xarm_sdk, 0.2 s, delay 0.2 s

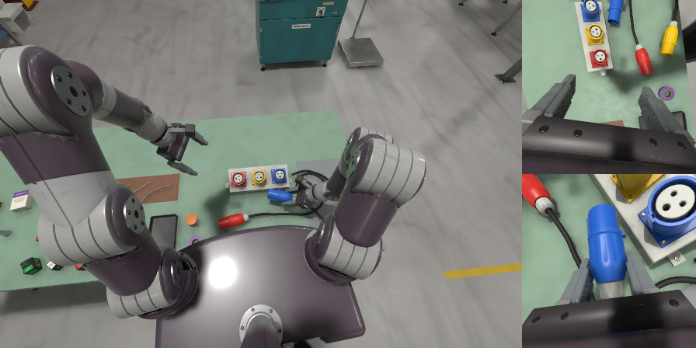R 335 -180 58, 28 61 -75, 91 -41 0, 48. L 407 124 341, 1 -42 -91, -90 40 -20, 94. Camera 7 -12 909, 48 -8 -88, -16 -99 0
right.set_servo_cartesian([335.0, -180.2, 57.7, 179.7, -41.7, 65.9])
right.set_gripper_position(437)
left.set_servo_cartesian([407.1, 124.2, 341.4, -167.8, -21.9, -118.5])
left.set_gripper_position(850)

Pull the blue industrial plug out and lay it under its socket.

right.set_servo_cartesian([332.8, -180.9, 22.5, 179.6, -41.7, 65.9])
right.set_gripper_position(348)
left.set_servo_cartesian([407.1, 124.6, 341.4, -167.9, -21.9, -118.4])
